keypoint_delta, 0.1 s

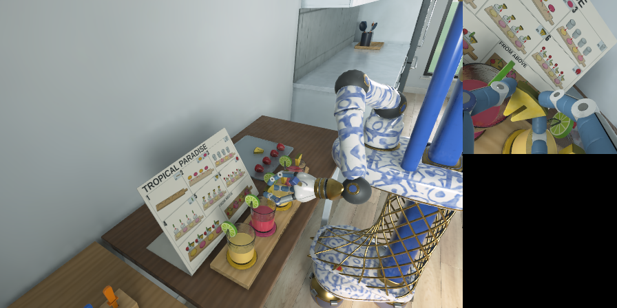R 110 530 667, -81 30 50, 44 -25 86, 31, tips 0 -37 147, 5 4 146, -24 13 148. Base. Camera 691, -2 52 85, 100 4 0

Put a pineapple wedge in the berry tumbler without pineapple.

R499511499507497514493505488t500507499i491498496m512493496 B500500500
